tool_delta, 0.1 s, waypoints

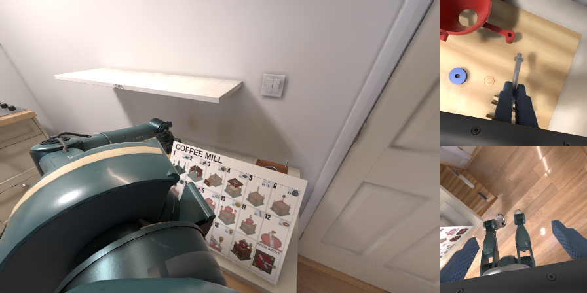R 382 141 -12, 0 100 0, 54 0 -84, 110. L -226 482 635, 6 92 38, 97 3 -24, 7. Base. Head 57 34. Camera 559, 0 56 83, 100 0 0

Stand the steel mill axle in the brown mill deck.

R500500500 L511552493476491550493 B500500500 E499500
